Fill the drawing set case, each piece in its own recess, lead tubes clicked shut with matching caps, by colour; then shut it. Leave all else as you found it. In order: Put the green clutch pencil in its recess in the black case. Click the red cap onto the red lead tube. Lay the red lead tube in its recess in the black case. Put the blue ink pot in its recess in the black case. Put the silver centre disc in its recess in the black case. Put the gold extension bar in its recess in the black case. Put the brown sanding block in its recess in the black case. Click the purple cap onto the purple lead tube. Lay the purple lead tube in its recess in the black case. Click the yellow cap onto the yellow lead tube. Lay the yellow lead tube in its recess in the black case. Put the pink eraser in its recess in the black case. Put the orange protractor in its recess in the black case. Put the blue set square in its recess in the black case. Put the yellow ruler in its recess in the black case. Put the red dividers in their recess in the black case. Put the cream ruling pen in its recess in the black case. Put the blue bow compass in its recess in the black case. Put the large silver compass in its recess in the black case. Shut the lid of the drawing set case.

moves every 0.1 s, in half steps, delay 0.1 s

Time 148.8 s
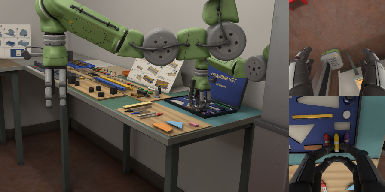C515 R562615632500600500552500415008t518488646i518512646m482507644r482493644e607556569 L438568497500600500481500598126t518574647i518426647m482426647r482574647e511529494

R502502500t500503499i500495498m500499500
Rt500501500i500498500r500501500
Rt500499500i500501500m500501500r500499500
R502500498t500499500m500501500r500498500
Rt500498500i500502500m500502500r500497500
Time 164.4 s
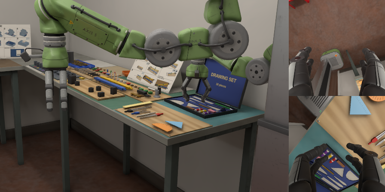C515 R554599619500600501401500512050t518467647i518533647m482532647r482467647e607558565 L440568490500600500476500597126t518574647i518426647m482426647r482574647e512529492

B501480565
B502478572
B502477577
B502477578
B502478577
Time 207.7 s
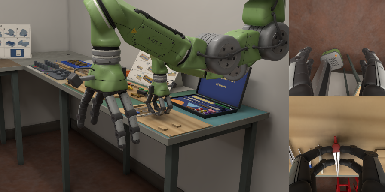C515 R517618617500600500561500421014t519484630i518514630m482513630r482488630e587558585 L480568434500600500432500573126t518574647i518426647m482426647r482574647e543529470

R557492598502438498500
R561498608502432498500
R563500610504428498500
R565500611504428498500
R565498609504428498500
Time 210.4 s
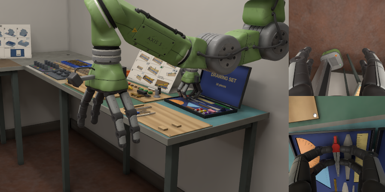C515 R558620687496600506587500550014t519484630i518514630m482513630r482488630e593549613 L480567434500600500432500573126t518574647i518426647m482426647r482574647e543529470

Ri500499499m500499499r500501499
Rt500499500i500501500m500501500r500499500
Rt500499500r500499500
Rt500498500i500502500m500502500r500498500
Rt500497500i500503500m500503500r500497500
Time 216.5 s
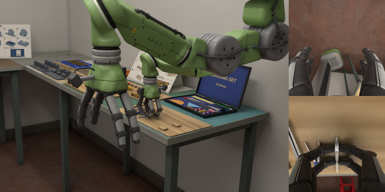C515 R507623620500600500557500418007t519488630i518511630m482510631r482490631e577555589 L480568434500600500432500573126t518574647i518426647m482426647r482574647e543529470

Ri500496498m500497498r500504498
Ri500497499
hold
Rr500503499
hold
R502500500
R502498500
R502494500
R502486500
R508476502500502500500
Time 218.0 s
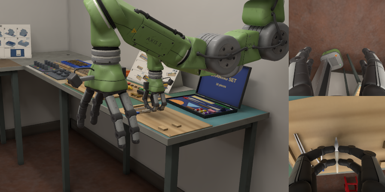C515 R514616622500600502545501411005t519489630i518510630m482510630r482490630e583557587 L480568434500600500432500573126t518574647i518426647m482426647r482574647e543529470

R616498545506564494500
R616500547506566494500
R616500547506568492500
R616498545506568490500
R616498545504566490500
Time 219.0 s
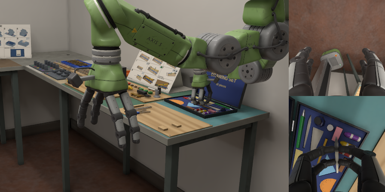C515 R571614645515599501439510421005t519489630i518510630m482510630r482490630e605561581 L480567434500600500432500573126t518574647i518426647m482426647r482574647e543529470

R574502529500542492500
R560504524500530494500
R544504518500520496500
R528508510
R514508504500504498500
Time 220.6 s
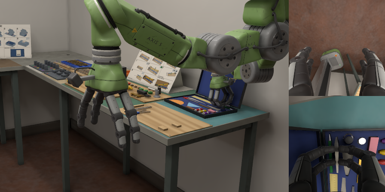C515 R594619653519598495417514446005t519489630i518510630m482510630r482490630e607561584 L480567434500600500432500573126t518574647i518426647m482426647r482574647e543529470

R500504502m500498500r500502499
Rt500501500i500499500m500499500r500501500
Rt500499500i500501500m500501500r500499500
Rt500498500
Rt500498500i500502500m500502500r500498500
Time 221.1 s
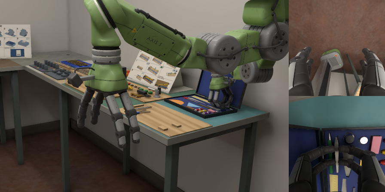C515 R594620654520598495417514446006t519489630i518511630m482510630r482490630e607561585 L480567434500600500432500573126t518574647i518426647m482426647r482574647e543529470

Rt500498500i500502500r500498500
Rm500502500
Rm500502500r500498500
R502500500i500501500
hold
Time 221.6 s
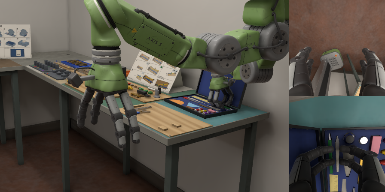C515 R594620654520598495417514446011t519486630i518513630m482513630r482487630e607561585 L480568434500600500432500573126t518574647i518426647m482426647r482574647e543529470

Ri500501500m500501500r500499500
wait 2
R500484498
R492470498500498500500t500497500i500503500m500503500r500497500
R468462490500486502500t500492500i500508500m500508500r500492500
R438468482500472504500
R408480473500456506500
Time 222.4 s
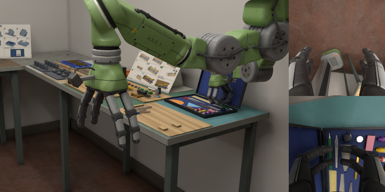C515 R591615653519598496419514443018t519483630i518517630m482517630r482483630e607560584 L480567434500600500432500573126t518574647i518426647m482426647r482574647e543529470

R390492469500446508500
R382500467498440508500
R382502469498438508500
R382504467498438510500t500500501
R382502469496438510500
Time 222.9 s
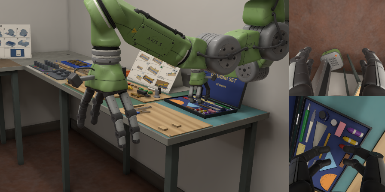C515 R563613646515599503452510413028t519478630i518522630m482522630r482478631e602560584 L480568434500600500432500573126t518574647i518426647m482426647r482574647e543529470

R382502469496438510500
R382502469494438508500
R380502467494438508500
R380500469494438508500
R386500471494442508500
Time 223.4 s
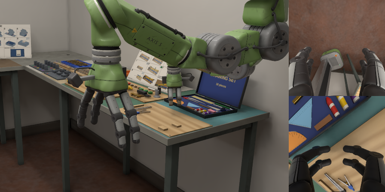C515 R532614638506600505504505400028t519478631i518522630m482522630r482478631e590558589 L480567434500600500432500573126t518574647i518426647m482426647r482574647e543529470

R390500473494444506500
R402500475494450504500
R416502479494456504500
R434504485496468504500
R450508488496478504500
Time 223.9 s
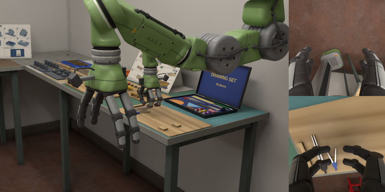C515 R506614631502600501549500413028t519478631i518522630m482522630r482478631e573551594 L480568434500600500432500573126t518574647i518426647m482426647r482574647e543529470

R468512492498488504500
R486514496
R498510500500498502500
hold
hold
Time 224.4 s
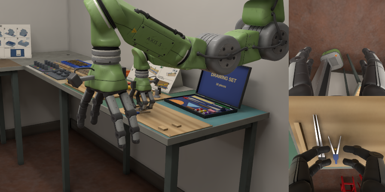C515 R498617629500600500558500419028t519478631i518522630m482522630r482478631e567549595 L480568434500600500432500573126t518574647i518426647m482426647r482574647e543529470

hold
hold
hold
R502498502
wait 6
R504504500
R504510500
R504516500500498500500
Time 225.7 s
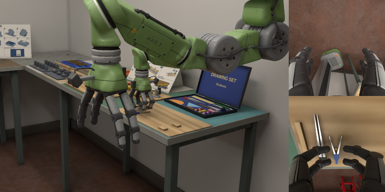C515 R498617629500600500558500419028t519478631i518522630m482522630r482478631e567549595 L480568434500600500432500573126t518574647i518426647m482426647r482574647e543529470

R502518500
R502516498
R502510498
R506506496
R508506494
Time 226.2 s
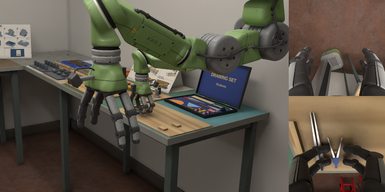C515 R498621629500600500559500419028t519478631i518522630m482522630r482478631e567549595 L480568434500600500432500573126t518574647i518426647m482426647r482574647e543529470

R510506492
R510508490
hold
Rt500500499
hold
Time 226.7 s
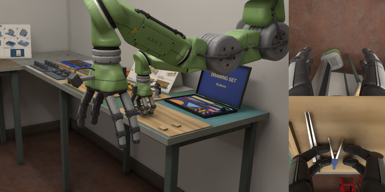C515 R499622627499600501559501419029t519477631i518522630m482522630r482478630e569551594 L480568434500600500432500573126t518574647i518426647m482426647r482574647e543529470

Rt500506499i500495500m500495500r500505500
Rt500506500
hold
Rt500500501m500495500r500505500
Rt500498500i500501500m500495500r500504500
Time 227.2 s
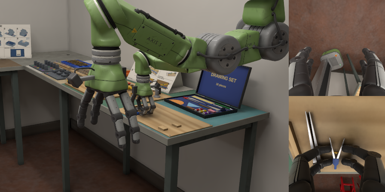C515 R499622627499600501559501419022t519481630i518519631m482518630r482482630e569551594 L480568434500600500432500573126t518574647i518426647m482426647r482574647e543529470

Rm500495500r500499500
Rt500498500m500495500r500498500
Rt500501500i500498499m500499499r500501500
Rt500504499i500495498m500497498r500505499
Rm500497498
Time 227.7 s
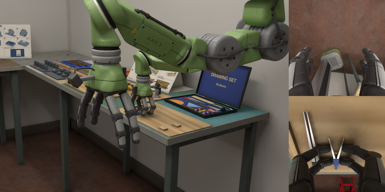C515 R499623627499600500559501419024t519479630i518519630m482512630r482482630e569551594 L480568434500600500432500573126t518574647i518426647m482426647r482574647e543529470

hold
Ri500496499
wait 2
R504500500
R504496500
R504490500
R504482502
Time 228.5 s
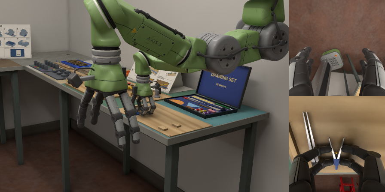C515 R499622627500600500559500419021t519481630i518518630m482513630r482484630e569551594 L480568434500600500432500573126t518574647i518426647m482426647r482574647e543529470

R512472504500504500500
R524466508500510498500
R552470518502526496500
R580480527502544494500
R602492533502558492500
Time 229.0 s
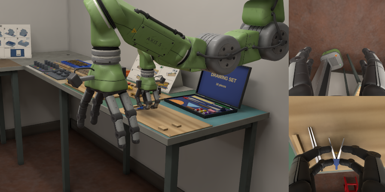C515 R506616629501600501549500413021t519481630i518518630m482513630r482484630e573552593 L480568434500600500432500573126t518574647i518426647m482426647r482574647e543529470

R610496537502566492500
R614500539502570490500
R616500539502570490500
R616500539500570488500
R616500539498570488500
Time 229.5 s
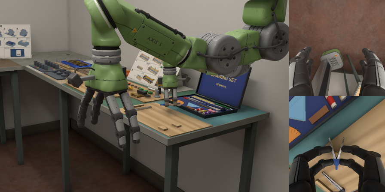C515 R534615638508600500493500400021t519481630i518518630m482513630r482484630e588557591 L480567434500600500432500573126t518574647i518426647m482426647r482574647e543529470

R614498541496570490500
R616498541496568490500
R612500539496566490500
R604500535496562490500
R592500531496554492500
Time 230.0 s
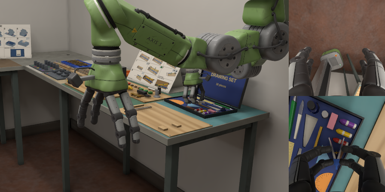C515 R563615648512599489438499422021t519481630i518518630m482513630r482484630e598558591 L480567434500600500432500573126t518574647i518426647m482426647r482574647e543529470

R580500527496546494500
R566502523496536496500
R550504518496524496500
R532508510498514498500
R518510506
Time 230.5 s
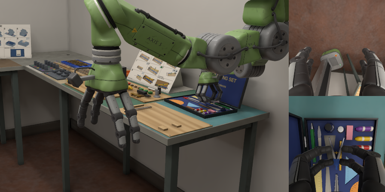C515 R579615653511598481416499446021t519481630i518518630m482513630r482484630e602558594 L480567434500600500432500573126t518574647i518426647m482426647r482574647e543529470

hold
hold
hold
hold
Rr500504498
R502500498
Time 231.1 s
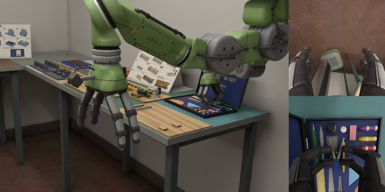C515 R581616654511598482415500447021t519481630i518518630m482513630r482484630e602559594 L480567434500600500432500573126t518574647i518426647m482426647r482574647e543529470

hold
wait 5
R508500502
R514504504500498500500
R516508506502496502500
R514510506
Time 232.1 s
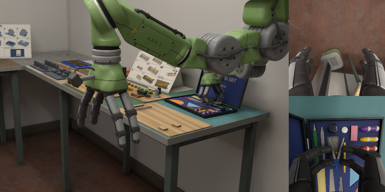C515 R582617654511598482415500447021t519481630i518518630m482513630r482484630e603559594 L480567434500600500432500573126t518574647i518426647m482426647r482574647e543529470

R510512502
R504512502
R500508502
Rt500502499m500498499r500503498
R500500502t500501500i500499500m500499500r500501500
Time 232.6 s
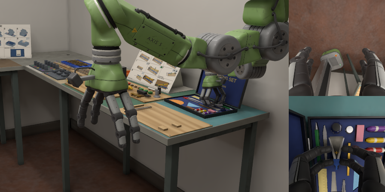C515 R584620655511598482416499446021t519481630i518518630m482513630r482484630e603559594 L480567434500600500432500573126t518574647i518426647m482426647r482574647e543529470

Rt500499500i500501500m500501500r500499500
Rt500498500m500501500
Rt500498500i500502500m500502500r500498500
Rt500497500i500503500m500503500r500497500
Rt500497500i500503500m500503500r500497500
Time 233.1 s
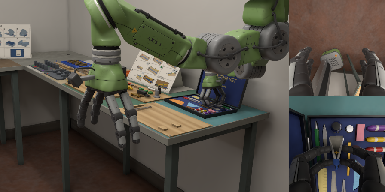C515 R583620656511598483416500446024t519479630i518519630m482514630r482483630e603559594 L480567434500600500432500573126t518574647i518426647m482426647r482574647e543529470

Rt500499500i500501500m500506500r500496500
hold
Rm500504500
hold
hold
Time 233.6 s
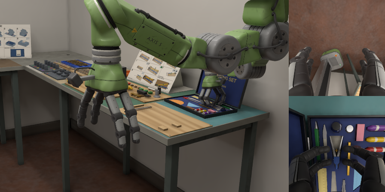C515 R583620656511598483416500446028t519478630i518522631m482521630r482479630e603559594 L480567434500600500432500573126t518574647i518426647m482426647r482574647e543529470

Rm500501500
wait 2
R500486498
R494472498500496500500t500501500m500499500
R470464492500486502500t500503499i500496499m500496499r500504499
R444466486502474502500t500501500i500499500m500499500r500500501
R414478481504458504500r500501500
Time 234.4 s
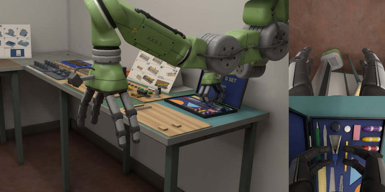C515 R581615655511598483418499442026t519479630i518521630m482521630r482479630e603558594 L480567434500600500432500573126t518574647i518426647m482426647r482574647e543529470

R394492477504446504500
R386500475504440506500
R384500475504438508500
R384500475504438510500
R384502475504438510500
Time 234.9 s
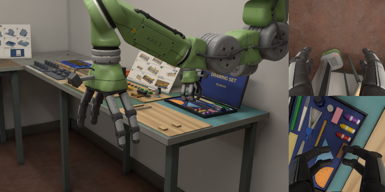C515 R555613650513599493452500412025t519479630i518520630m482520630r482480630e594557594 L480568434500600500432500573126t518574647i518426647m482426647r482574647e543529470

R386502477502438510500
R386502477500438510500
R384500477500438510500
R384500477500438510500
R390500477498440510500
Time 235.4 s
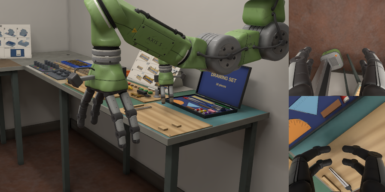C515 R525614644509600500506499400025t519479630i518520630m482521630r482480630e580554597 L480567434500600500432500573126t518574647i518426647m482426647r482574647e543529470

R398500479498444510500
R410500483498452510500
R424502485498460508500
R440506488498470506500
R454508492498478504500
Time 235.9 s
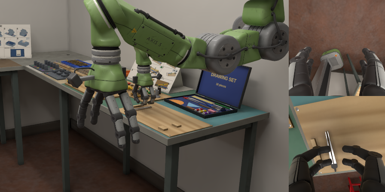C515 R499614639502600501550500413025t519479630i518520630m482521630r482480630e565546600 L480568434500600500432500573126t518574647i518426647m482426647r482574647e543529470

R472512496498488504500
R488512498
R498508500
hold
hold
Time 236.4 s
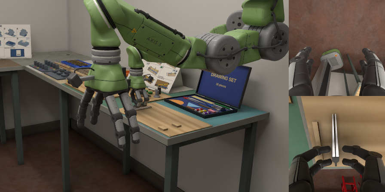C515 R491617637500600500559499419025t519479630i518520630m482521630r482480630e559542602 L480568434500600500432500573126t518574647i518426647m482426647r482574647e543529470

hold
hold
hold
R504500502
hold
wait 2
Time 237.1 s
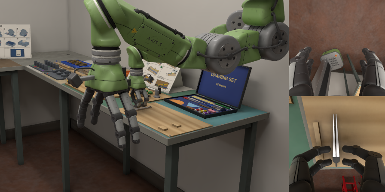C515 R492617638500600500558500419025t519479630i518520630m482521630r482480630e559542602 L480568434500600500432500573126t518574647i518426647m482426647r482574647e543529470

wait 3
R502504502
R502512502
R502518502
R502520500
R502514500
R504510498
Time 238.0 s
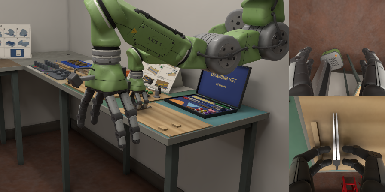C515 R491621638500600500558500419025t519479630i518520630m482521630r482480630e558541602 L480568434500600500432500573126t518574647i518426647m482426647r482574647e543529470

R504508498
R504508496
hold
hold
R506506498t500501501
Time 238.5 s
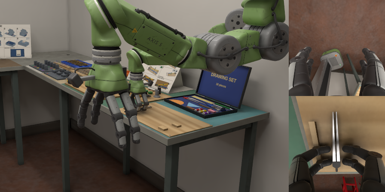C515 R491622638500600500558501419025t519479630i518520630m482521630r482480630e558541602 L480568434500600500432500573126t518574647i518426647m482426647r482574647e543529470

Rt500503501i500497500m500497500r500502500
Rt500505500i500495500m500495500r500505500
Rt500505500
R506506498t500505500i500495500m500495500r500505500
Ri500495500m500501500r500499500
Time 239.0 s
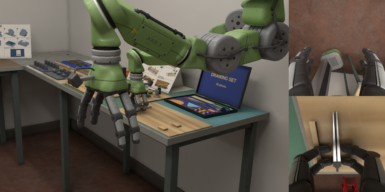C515 R491622638499600501558501419019t519481631i518517630m482517631r482482631e558542602 L480568434500600500432500573126t518574647i518426647m482426647r482574647e543529470

Rt500504500i500495500r500499500
Rt500504500i500495500
Rt500499500i500499500m500499500r500501500
Rt500501499i500497498m500495498r500505498
Rt500502498i500496497r500506497
Rm500495498r500506498
Ri500496498
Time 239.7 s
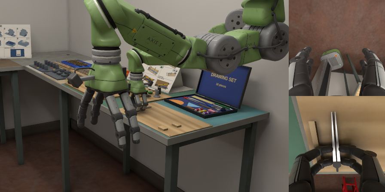C515 R491622638499600500558501419011t519485630i518512630m482516630r482483630e558541602 L480568434500600500432500573126t518574647i518426647m482426647r482574647e543529470

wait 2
R506504498
R506500498
R506494498
R506484500
R512472506500504500500i500497499m500497499r500504499
R524466514500510500500t500501500i500498499m500498499r500503499
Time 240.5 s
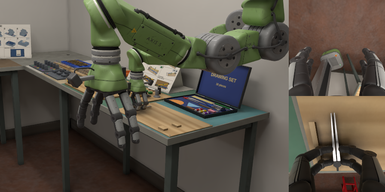C515 R492620638500600500558500419011t519485630i518512630m482516630r482483630e559542602 L480568434500600500432500573126t518574647i518426647m482426647r482574647e543529470

R548472532500526500500
R570480549498544502500
R590492561498558502500i500497499m500497499
R599496567498566502500t500502499i500497498r500504498
R601498567500568502500m500496498
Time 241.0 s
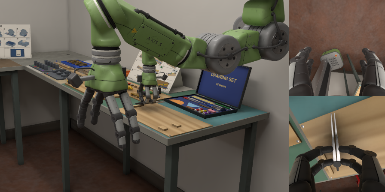C515 R507615648498600499528500404011t519485630i518512630m482516630r482483631e569548603 L480568434500600500432500573126t518574647i518426647m482426647r482574647e543529470

R601498569500568502500
R601498567500566502500
R601500567500568502500
R601500567502568502500
R599498567502566502500
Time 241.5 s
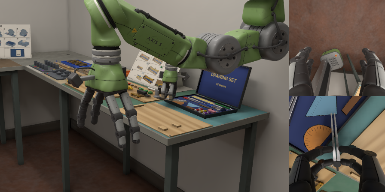C515 R533615666495600501468500405011t519485630i518512630m482516630r482483631e584553605 L480567434500600500432500573126t518574647i518426647m482426647r482574647e543529470

R594498563502564502500
R590498559502560502500
R580500551502554500500
R568500545502546500500
R554502538502534500500
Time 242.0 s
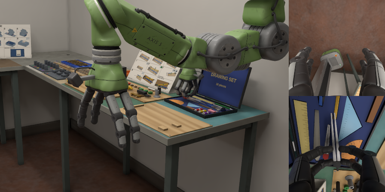C515 R555615681495600505424499435011t519485630i518512630m482516630r482483631e592555609 L480567434500600500432500573126t518574647i518426647m482426647r482574647e543529470

R542502530502524500500
R528506518502514500500
R516508508
R508506502
hold
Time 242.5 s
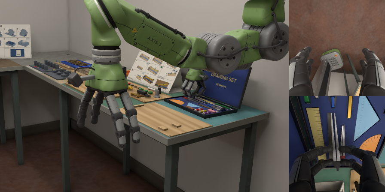C515 R563617687496600507415500447011t519485630i518512630m482516630r482483631e595554611 L480567434500600500432500573126t518574647i518426647m482426647r482574647e543529470

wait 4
R500498498
hold
hold
hold
R502500498
hold
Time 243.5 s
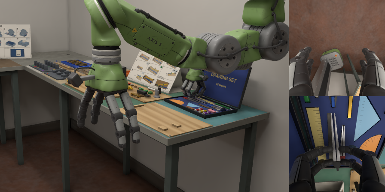C515 R563617687496600507415500447011t519485630i518512630m482516630r482483631e595554611 L480567434500600500432500573126t518574647i518426647m482426647r482574647e543529470

hold
hold
R506500504500504500500
R510502510500506500500
R512506512500506502500
R510508510502504502500
